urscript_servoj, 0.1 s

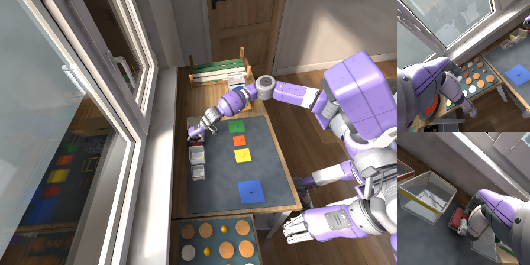R joints 127 41 -104 66 -106 45 -144, 727 -269 32, 4 0 -100, 100 -1 4, 4, tips 18 33 106, 18 60 108, 7 45 63, -10 44 55. L joints 156 71 -67 120 97 -106 50, 406 271 339, 0 0 -100, -100 0 0, 96, tips 15 12 123, 21 -106 124, 4 -106 125, -13 -107 122. Torso joints 285. Base. Camera 626 380 915, 8 -63 -77, -99 5 -13
servoj([2.2209, 0.7116, -1.8147, 1.1557, -1.8495, 0.7769, -2.5089]) # right
rq_move(245) # right
set_thumb([0.018, 0.033, 0.106]) # right
set_index([0.018, 0.060, 0.108]) # right
set_middle([0.007, 0.045, 0.063]) # right
set_ring([-0.010, 0.044, 0.055]) # right
servoj([2.7243, 1.2385, -1.1620, 2.1006, 1.6983, -1.8531, 0.8749]) # left
rq_move(0) # left
set_thumb([0.015, 0.012, 0.123]) # left
set_index([0.021, -0.106, 0.124]) # left
set_middle([0.004, -0.106, 0.125]) # left
set_ring([-0.013, -0.107, 0.122]) # left
set_torso([0.285])
set_base([0.000, 0.000, 0.0000])

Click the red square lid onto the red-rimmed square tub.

servoj([2.2012, 0.7031, -1.8165, 1.1392, -1.8533, 0.7607, -2.5095]) # right
rq_move(255) # right
set_thumb([0.018, 0.038, 0.103]) # right
set_index([0.019, 0.054, 0.105]) # right
servoj([2.7222, 1.2358, -1.1639, 2.0978, 1.6955, -1.8517, 0.8741]) # left
set_base([0.000, 0.000, 0.0002])
